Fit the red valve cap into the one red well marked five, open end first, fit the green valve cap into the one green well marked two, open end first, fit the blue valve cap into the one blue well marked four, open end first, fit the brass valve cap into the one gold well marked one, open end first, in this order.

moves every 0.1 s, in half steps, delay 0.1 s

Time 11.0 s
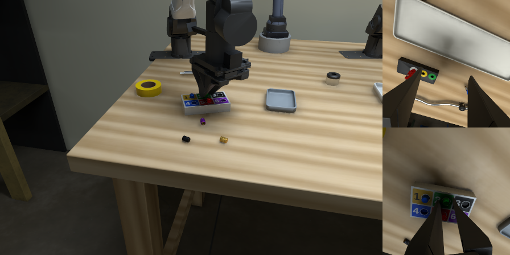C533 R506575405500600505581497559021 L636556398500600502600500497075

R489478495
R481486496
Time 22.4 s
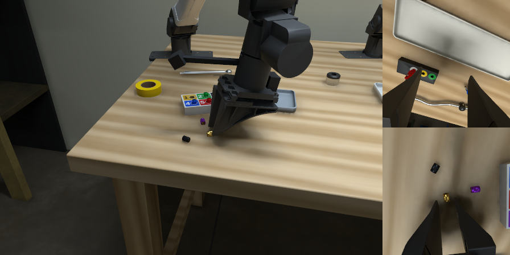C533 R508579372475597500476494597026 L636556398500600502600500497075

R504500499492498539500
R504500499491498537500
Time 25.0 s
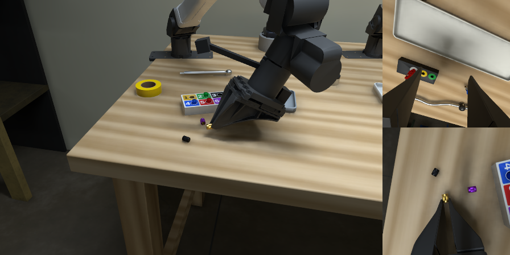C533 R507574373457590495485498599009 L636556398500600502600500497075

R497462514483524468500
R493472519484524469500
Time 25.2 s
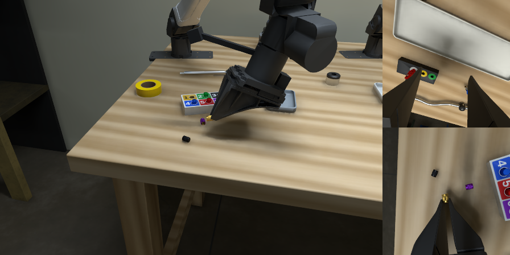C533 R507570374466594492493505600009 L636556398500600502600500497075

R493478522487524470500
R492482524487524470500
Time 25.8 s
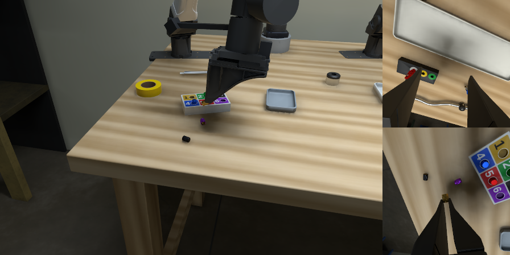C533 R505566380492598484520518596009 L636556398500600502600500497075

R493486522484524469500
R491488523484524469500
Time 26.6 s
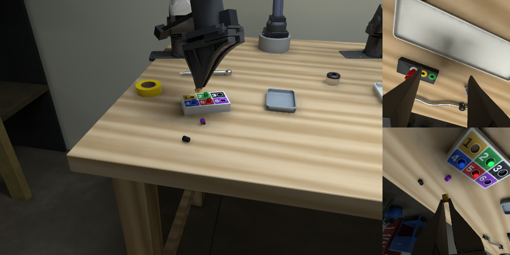C533 R502563388521590462556520581009 L636556398500600502600500497075

R492494527485524467500
R491496526484524469500
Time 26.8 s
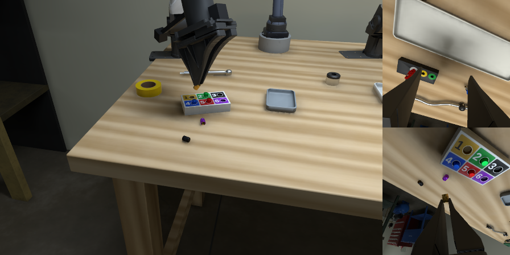C533 R501563390528586456564517575009 L636556398500600502600500497075

R491496526484524469500
R490496528484524469500
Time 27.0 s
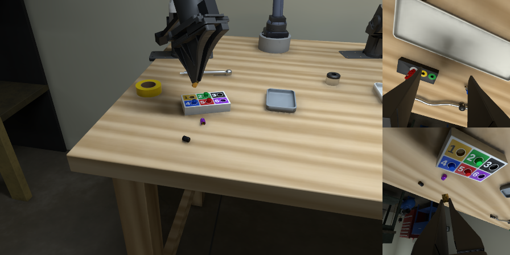C533 R500562392532580450571515569009 L636556398500600502600500497075

R489496531486524468500
R489498534486524468500
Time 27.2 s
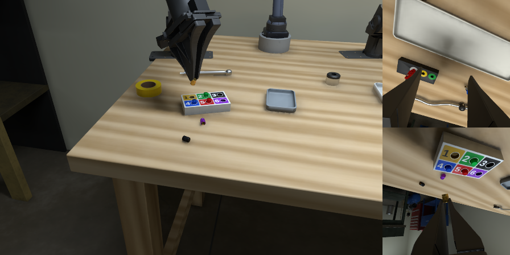C533 R499562395535575444578510562009 L636556398500600502600500497075

R487504535484524469500
R489510531488518474500
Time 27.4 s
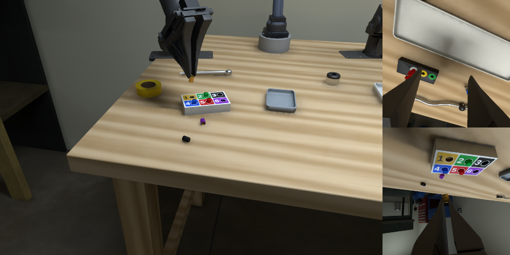C533 R498562398538568437583505555009 L636556398500600502600500497075

R494514523493510486500
R498512511497504492500
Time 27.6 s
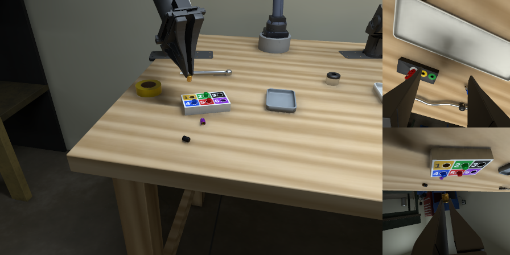C533 R497564400539564434585502552009 L636556398500600502600500497075

R500508507
hold
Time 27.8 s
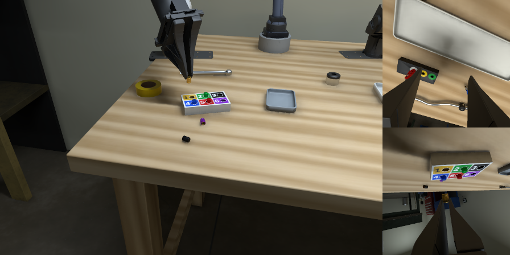C533 R497565401539564433586501551009 L636556398500600502600500497075

hold
hold
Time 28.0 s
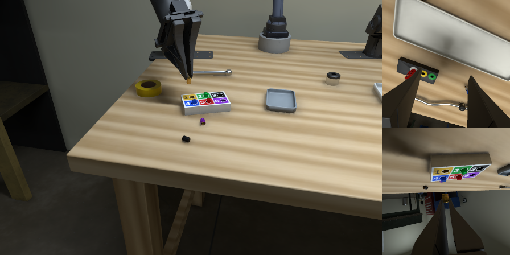C533 R497565401539564434586501551009 L636556398500600502600500497075

R504510502500500500500
R508522504
R509530506503500501500
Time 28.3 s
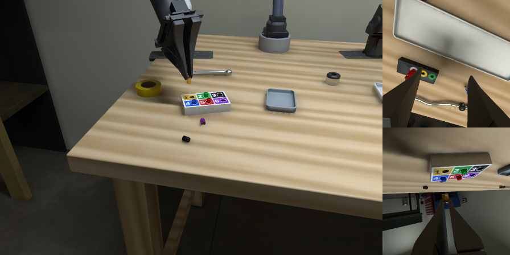C533 R497566401539564434586501552009 L636556398500600502600500497075

R509532506
R508528504
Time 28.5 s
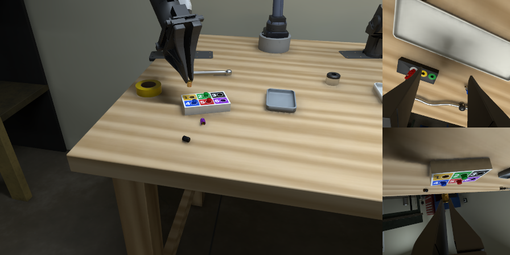C533 R498569402539564434586501552009 L636556398500600502600500497075

R508526504
R505522504
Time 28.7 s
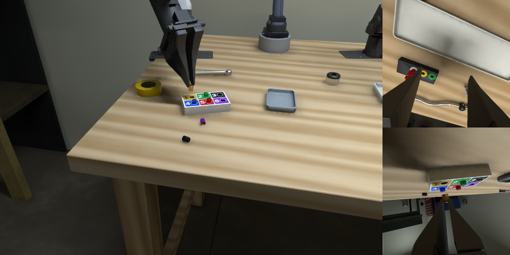C533 R499571402539564434586501552009 L636556398500600502600500497075

R501518502
hold
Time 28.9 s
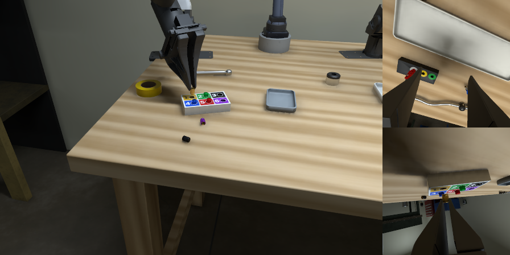C533 R499573403539564434585501552009 L636556398500600502600500497075

R503506501500500500500
hold
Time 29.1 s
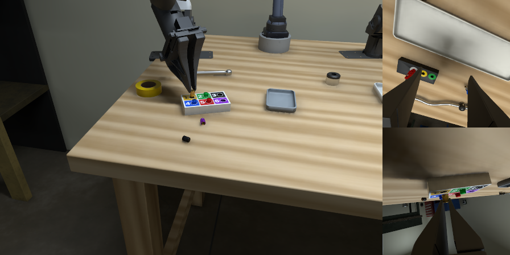C533 R499573403539564434585501552009 L636556398500600502600500497075

hold
R496504501
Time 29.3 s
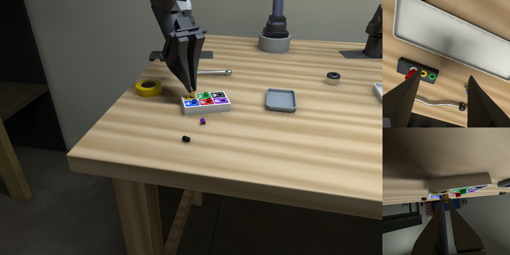C533 R499573403539564434586501552009 L636556398500600502600500497075

R494506499
R497512499
R498516501
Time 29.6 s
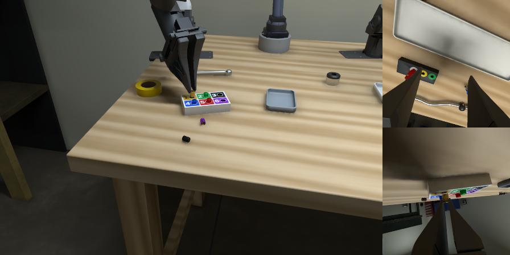C533 R498574402539564434586501552009 L636556398500600502600500497075

R500514500
R500508500
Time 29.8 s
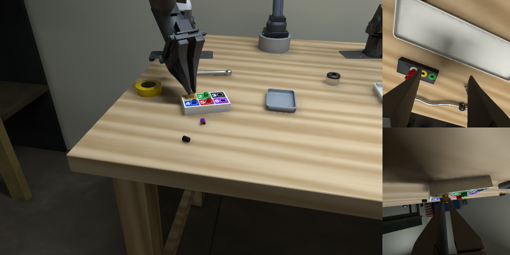C533 R499575403539564434585501552009 L636556398500600502600500497075

hold
hold
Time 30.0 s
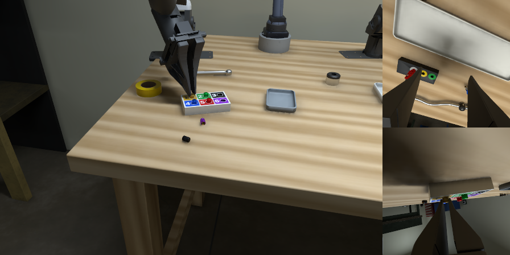C533 R499575402539564434586501552009 L636556398500600502600500497075

R499504503500500500510
R499504503500500500509
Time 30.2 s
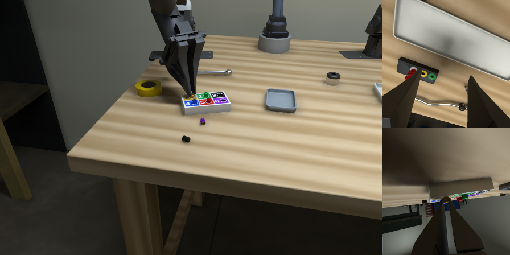C533 R499575402539564434585501552018 L636556398500600502600500497075

hold
hold
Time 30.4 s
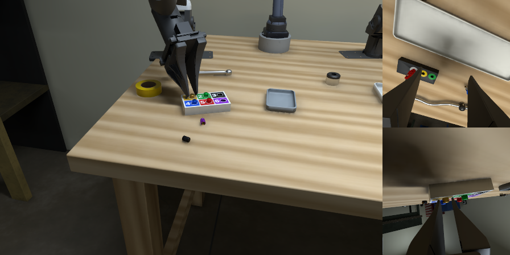C533 R498576402539564434586501552018 L636556398500600502600500497075

R500492500
R501476497498500501500
R499458496502500503500
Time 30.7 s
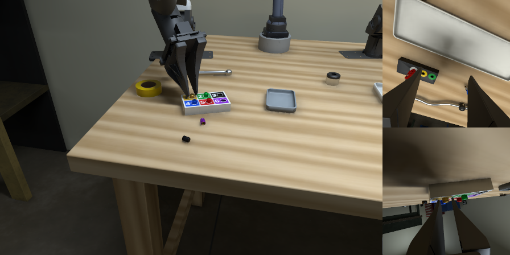C533 R499575403539564434585501552018 L636556398500600502600500497075

R498446497510500508500
R497442502520498516527
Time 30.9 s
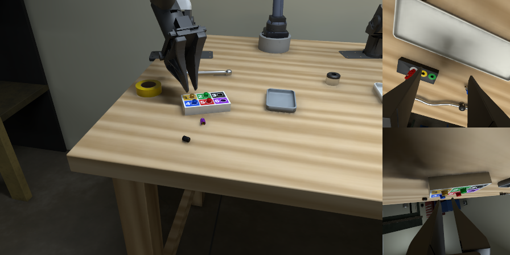C533 R498570402538567436586501552018 L636556398500600502600500497075

R493446512529498519500
R491450518535498520500
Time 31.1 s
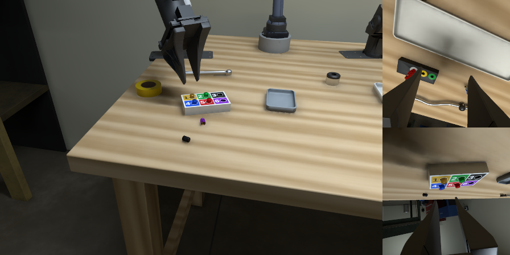C533 R498565403534574443585502553045 L636556398500600502600500497075

R487454521535500520500
R487454523532500519500
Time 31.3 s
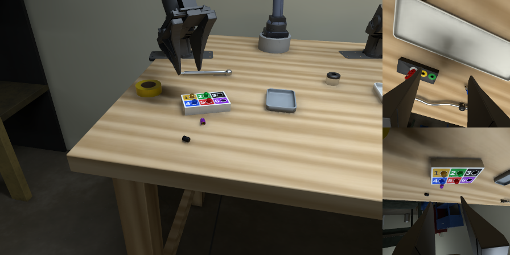C533 R497561405529582452585501553045 L636556398500600502600500497075

R489456524526498517500
R491466518518498512500
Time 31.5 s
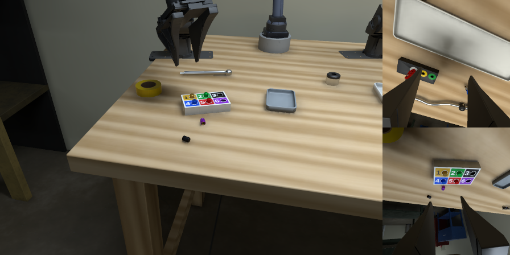C533 R496556407525588459585501553045 L636556398500600502600500497075

R497480509
R499492503504500502500
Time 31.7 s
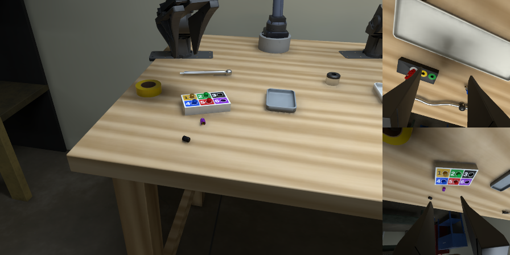C533 R495554409522590463585501553045 L636556398500600502600500497075

R500498500
hold
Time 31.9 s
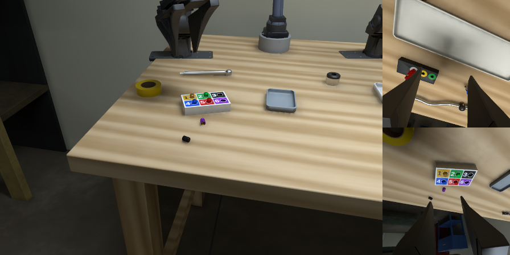C533 R495554409522590463585500553045 L636556398500600502600500497075

hold
hold
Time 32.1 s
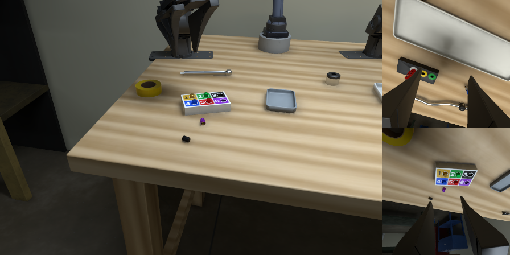C533 R495554409523590463585501553045 L636556398500600502600500497075

hold
hold
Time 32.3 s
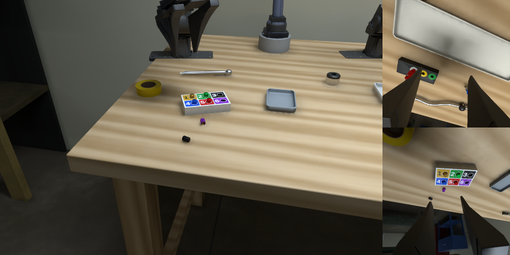C533 R495554409523590463585501553045 L636556398500600502600500497075

hold
hold
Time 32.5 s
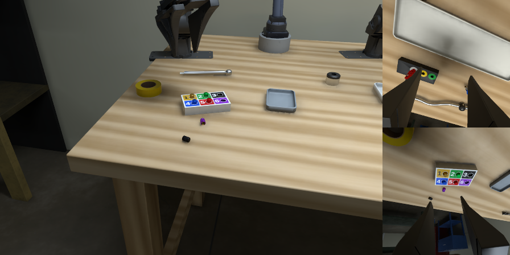C533 R495554409523590463585501553045 L636556398500600502600500497075

done
